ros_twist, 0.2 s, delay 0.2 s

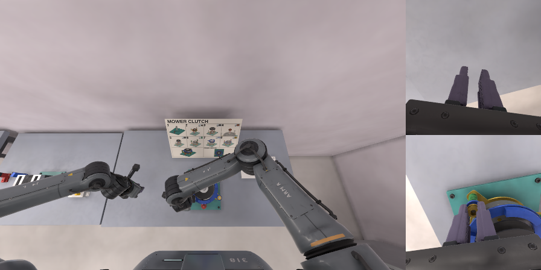R 191 81 110, 0 -1 -100, 100 -1 0, 16. L 240 326 158, 0 0 -100, -50 -87 0, 20. Base. Head 0 67. Camera 218 0 901, 39 0 -92, 0 -100 0

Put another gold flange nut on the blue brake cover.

right_twist: {linear: {x: 0.010, y: 0.001, z: 0.000}, angular: {x: 0.01, y: 0.00, z: -1.98}}
right_gripper: {position: 0.000}
left_twist: {linear: {x: 0.000, y: 0.000, z: 0.000}, angular: {x: 0.00, y: 0.00, z: 0.00}}
left_gripper: {position: 0.020}
cmd_vel: {linear: {x: 0.000, y: 0.000}, angular: {z: 0.00}}
head: {pan: 0.00, tilt: 0.00}
